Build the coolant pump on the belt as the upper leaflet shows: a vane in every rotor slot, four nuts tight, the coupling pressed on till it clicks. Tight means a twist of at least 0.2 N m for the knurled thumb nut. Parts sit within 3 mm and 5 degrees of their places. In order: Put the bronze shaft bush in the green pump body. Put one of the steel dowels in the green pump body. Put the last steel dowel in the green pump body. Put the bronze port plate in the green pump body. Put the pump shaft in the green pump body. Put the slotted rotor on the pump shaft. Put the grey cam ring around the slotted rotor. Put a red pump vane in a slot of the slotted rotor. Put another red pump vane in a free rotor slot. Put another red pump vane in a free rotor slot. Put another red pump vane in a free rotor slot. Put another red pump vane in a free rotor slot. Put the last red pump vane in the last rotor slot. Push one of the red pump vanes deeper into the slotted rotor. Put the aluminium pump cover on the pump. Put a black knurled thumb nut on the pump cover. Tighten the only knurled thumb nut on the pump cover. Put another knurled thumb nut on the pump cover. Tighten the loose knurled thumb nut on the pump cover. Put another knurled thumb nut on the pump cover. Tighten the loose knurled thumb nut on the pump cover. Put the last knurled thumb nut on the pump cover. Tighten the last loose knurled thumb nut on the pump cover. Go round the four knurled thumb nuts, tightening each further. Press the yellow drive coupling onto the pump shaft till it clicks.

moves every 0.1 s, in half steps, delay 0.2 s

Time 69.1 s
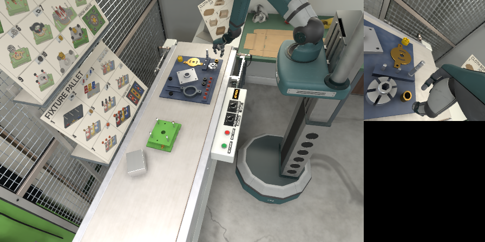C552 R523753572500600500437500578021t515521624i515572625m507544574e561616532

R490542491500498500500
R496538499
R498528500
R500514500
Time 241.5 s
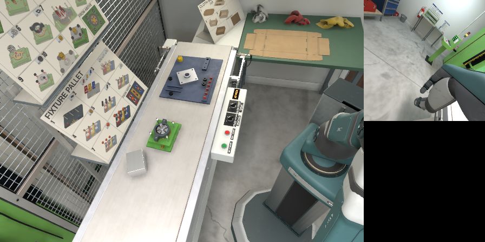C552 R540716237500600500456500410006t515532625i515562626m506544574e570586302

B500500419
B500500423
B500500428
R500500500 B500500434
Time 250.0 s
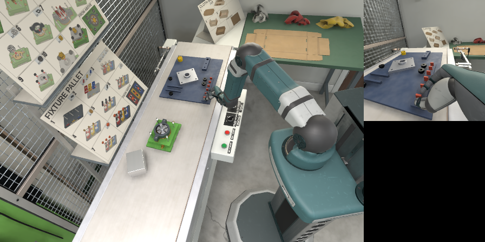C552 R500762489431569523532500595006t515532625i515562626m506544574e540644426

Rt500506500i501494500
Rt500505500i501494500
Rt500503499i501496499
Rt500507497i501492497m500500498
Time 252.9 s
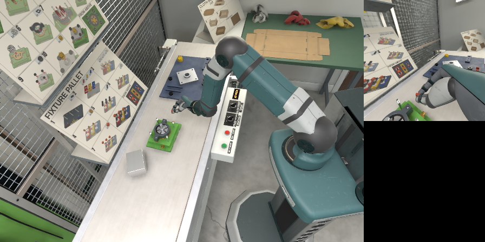C552 R456734442424565495494500600000t516539625i517554626m506545563e519618399

R479560477
R496544493
R502522499
hold
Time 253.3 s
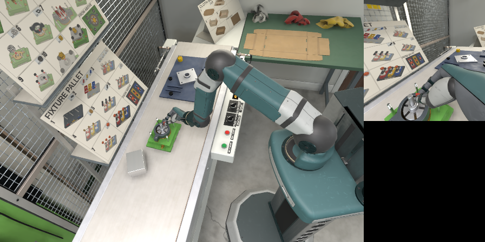C552 R447745433424564489486500599000t516539625i517554626m506545563e511629397

hold
hold
R502504499t504513495i501488496
R505508497
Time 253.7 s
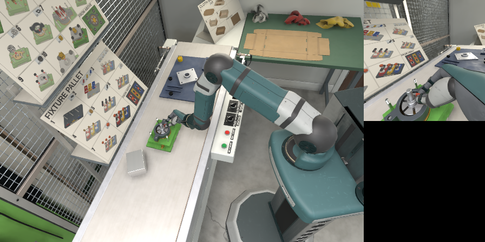C552 R447746432423563489486500599000t516539625i517554626m506545563e511630397

R503508497
R500506498
hold
hold
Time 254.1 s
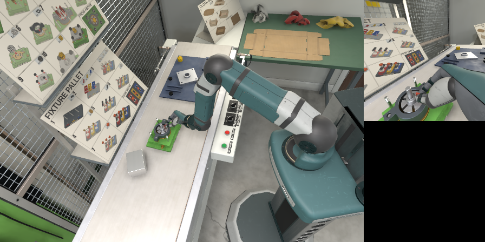C552 R448748432423563489486500599000t517540624i517554626m506545563e511631397

R500500502
hold
R501502502
hold
R500500498
R501500496
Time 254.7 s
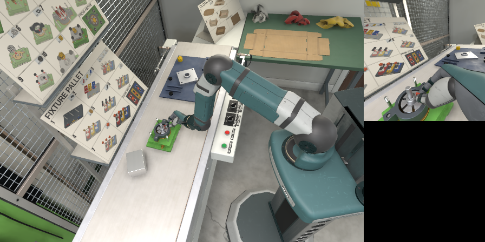C552 R448748432423563489486500599000t517540624i517554626m506545563e511632398

hold
Rt502512496
R500502502
R499502504
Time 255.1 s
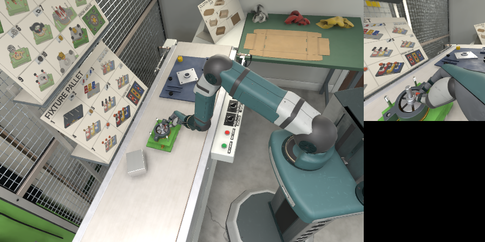C552 R448748432423563489486500599000t517540624i517555626m506545563e510632397

hold
hold
hold
R500500498
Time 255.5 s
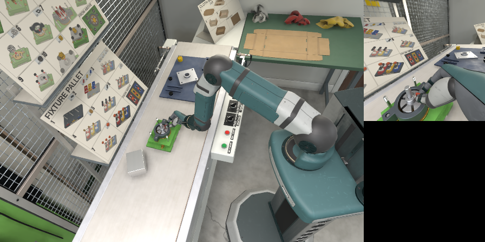C552 R448748432424563489486500599000t516540624i517554626m506545563e511632398

hold
R500502498
R500502500
hold
hold
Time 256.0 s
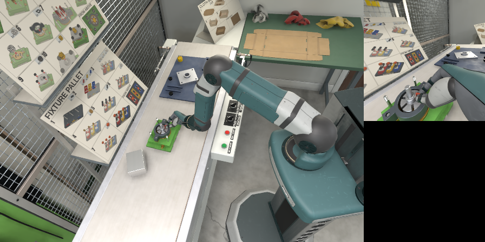C552 R448749432423563489486500599000t516540624i517554626m506545563e510632398

R498504500500498498500
R496508501502496492500
R495506503502492484500
R493502504503490478500
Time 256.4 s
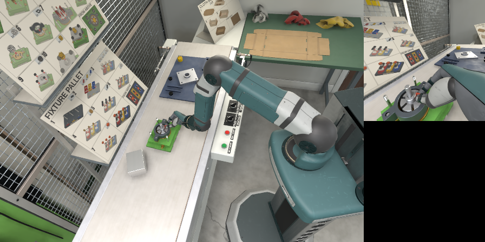C552 R447749432424564489485500599000t516540624i517554626m506545563e510632398

R491500504504486474500
R492496506506484473500
R494496507506482473500
R494496507508482475500
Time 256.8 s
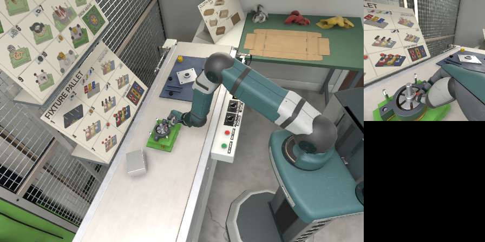C552 R447750433439578485476500597000t517539625i517554626m506545563e512628397

R492498506508482475500
R492498506508480475500
R494498507509478478500
R494498509509478478500
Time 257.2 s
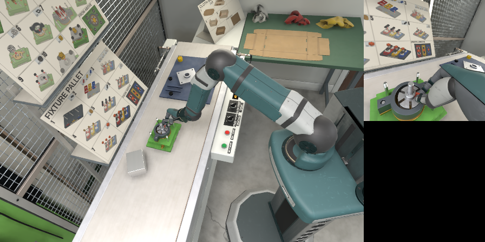C552 R446750434456588482463500593000t517539625i517553626m506545563e512625396

R492498508511478480500
R491500510511476480500
R492500508510476482500t500513495
R490500508512476482500
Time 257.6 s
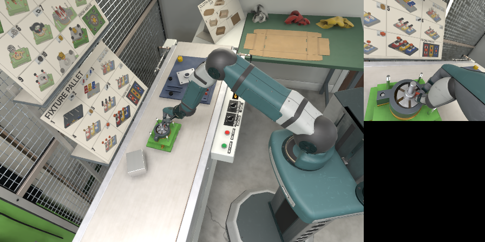C552 R445749435473595483448500586000t517538625i517553626m506545563e513624395

R490500508512476484500
R490500508512474484500
R490500508514474485500
R490500506513474487500
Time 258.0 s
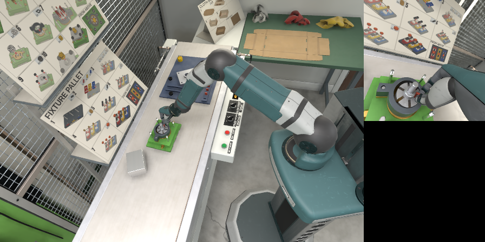C552 R444749436487598488434500575000t517538625i517553626m506545563e512625395

R488500506515474489500
R488500506515474489500
R488500506515474489500
R489500504515474489500
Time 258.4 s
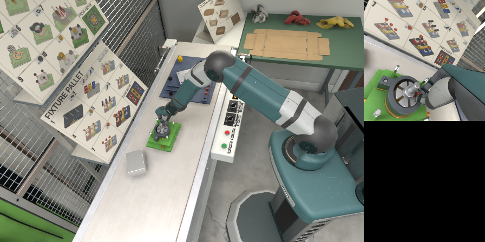C552 R442749437496600495423500563000t517538625i517553626m506545563e511625395

R489500502514476491500
R489500502514478493500
R493502496509484496500
R494502492506490499500
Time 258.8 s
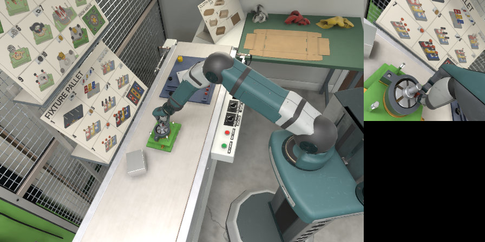C552 R441749437504600507412501547000t516538625i517553626m506545563e510627394

R497502493502496500500
R499502498
hold
hold
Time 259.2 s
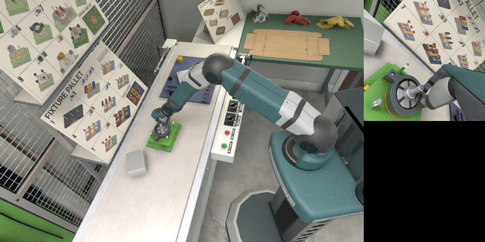C552 R440749436505599509410500543000t515538625i517553626m506545563e510626393

R498500501502496499500
R493500503504494499500
R493500503504494499500
hold
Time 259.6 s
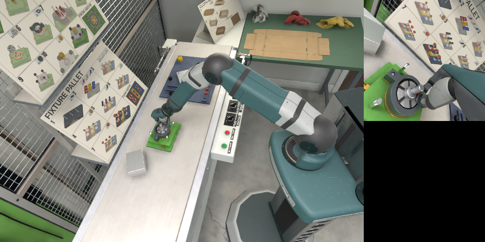C552 R440749437505599511409500541000t515538625i517553626m506545563e510627393

R500500502500500500500
hold
Rt502511497i501492497
Rt501504499i500497499
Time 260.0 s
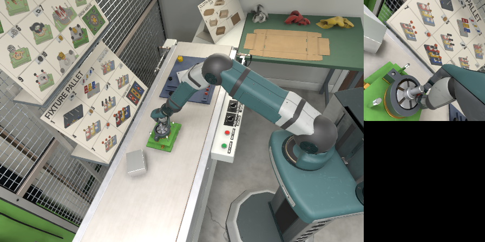C552 R439749437505599511408500540000t515538625i517553626m506545563e509627393

Rt500499500i500501500
Rt500497500i500503500
Rt500495500i500505500
Rt501493499i499510499m500498503
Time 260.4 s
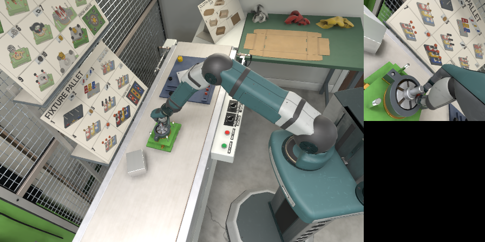C552 R439749437505599511408500540000t515536625i517554626m506545563e510627393

Rt501495499i499507500m500497505
Rt500499500m500499507
R500498500
R500488500m500500504
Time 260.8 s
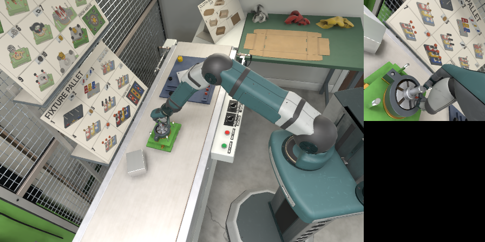C552 R439749437505599512408500540007t515530624i516562625m506542567e510627393

R500474500t500501500m500500502
R500450498m500500502
R503436503500502500500m500500502
R523446526495514503500m500500502
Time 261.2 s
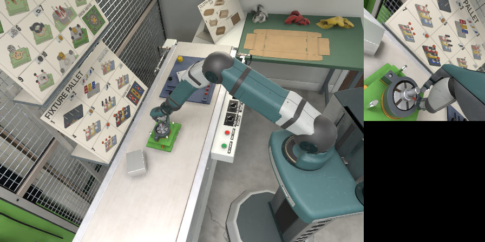C552 R439744437505599512408500540006t515531625i516562626m506543572e511623392

R545470552489528504500m500501502
R556488567486536507500
R558496569488536507500
R560500567488536509500
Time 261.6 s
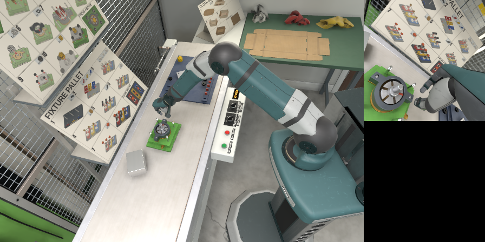C552 R445736443504600506414500552006t515531625i516562626m507543574e515617393

R560500567489536510500
R562500568489536510500
R562500568491536510500
R564500568491536512500
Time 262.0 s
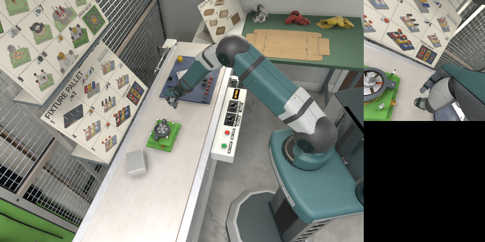C552 R457736457497600497431500572007t515531625i516562626m507544574e521616400

R564500568493536513500
R566500569493536513500
R566500569493536513500
R566502569494536515500
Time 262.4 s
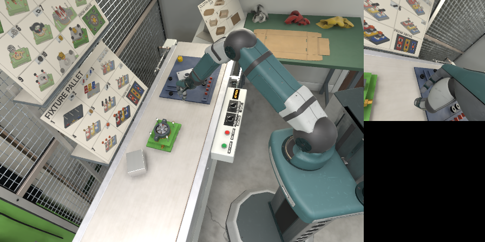C552 R469736470487599493452500588007t515531625i516562626m507544574e528617406

R568502571496536516500
R570500572496536516500
R572502572496536516500
R573510573498536516500
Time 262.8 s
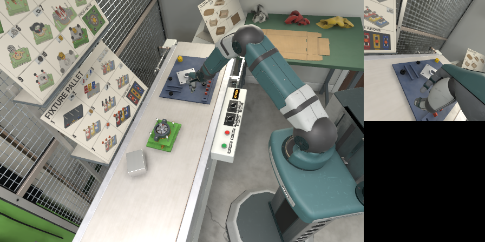C552 R483736486473596494480500598007t515531625i516562626m507544574e536619414

R573520575500534516500
R574532577502534517500
R574544577502534519500
R575554575504532517500
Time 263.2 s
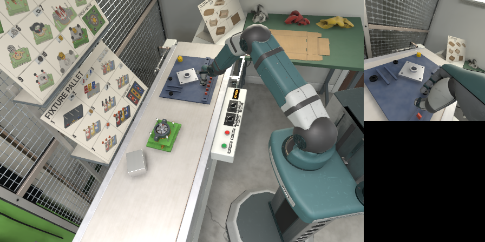C552 R497740502461592501505500600007t515531625i516562626m507544574e543625421

R572558570504530517500
R561552557505524514500
R547540544504518509500
R527522525503510505500
